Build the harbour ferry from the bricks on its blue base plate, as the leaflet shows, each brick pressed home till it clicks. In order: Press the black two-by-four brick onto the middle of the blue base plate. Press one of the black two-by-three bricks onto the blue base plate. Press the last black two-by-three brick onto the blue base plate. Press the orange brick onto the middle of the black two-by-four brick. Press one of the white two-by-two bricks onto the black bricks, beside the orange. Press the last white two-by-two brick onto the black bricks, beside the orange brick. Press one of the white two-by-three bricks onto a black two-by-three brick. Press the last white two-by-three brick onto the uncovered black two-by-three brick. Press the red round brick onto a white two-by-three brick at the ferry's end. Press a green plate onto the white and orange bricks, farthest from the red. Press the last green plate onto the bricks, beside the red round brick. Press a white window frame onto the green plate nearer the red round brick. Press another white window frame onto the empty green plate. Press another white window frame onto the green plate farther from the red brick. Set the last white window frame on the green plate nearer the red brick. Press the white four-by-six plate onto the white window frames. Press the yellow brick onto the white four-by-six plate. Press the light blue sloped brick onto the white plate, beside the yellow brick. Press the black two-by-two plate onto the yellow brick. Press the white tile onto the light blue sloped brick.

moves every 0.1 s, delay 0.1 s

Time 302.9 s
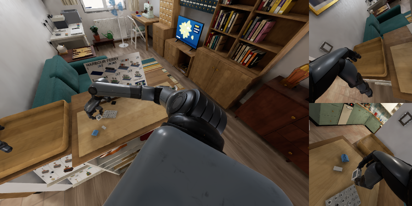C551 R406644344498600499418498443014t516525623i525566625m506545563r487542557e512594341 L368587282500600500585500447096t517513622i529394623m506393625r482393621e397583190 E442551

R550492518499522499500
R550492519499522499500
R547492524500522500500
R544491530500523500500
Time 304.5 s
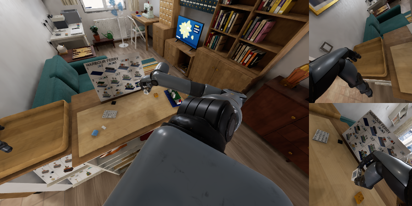C551 R485630390498600501420497560014t517524623i525566625m506545563r486543556e577583321 L368587282500600500585500447096t517513622i529394623m506393625r482393621e397583190 E442551

R552493511500519499500
R553493509500519499500
R553493506500519499500
R554493504500520499500
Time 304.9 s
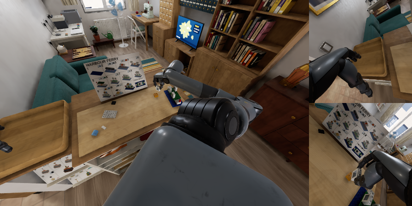C551 R507626395498600502439497579014t517524623i525566625m506545563r486543556e584583309 L368587282500600500585500447096t517513622i529394623m506393625r482393621e397583190 E442551

R554494501500521499500
R553496498500521500500
R550506495500521500500
R544516494500519499500
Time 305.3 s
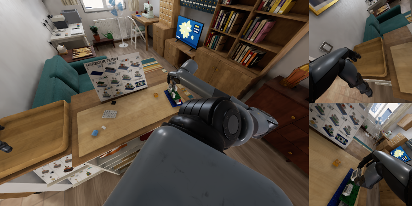C551 R530624396499600502466497594014t517524623i525566625m506545563r486543556e589584296 L368587282500600500585500447096t517513622i529394623m506393625r482393621e397583190 E442551

R531524495500514499500
R518527497500508499500
R508522499500504500500
R502515500
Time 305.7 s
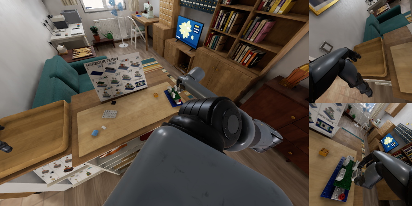C551 R545632394500600503487497599014t517524623i525566625m506545563r486543556e588588287 L368587282500600500585500447096t517513622i529394623m506393625r482393621e397583191 E442551

R500508500
R500503499500500499500
hold
hold
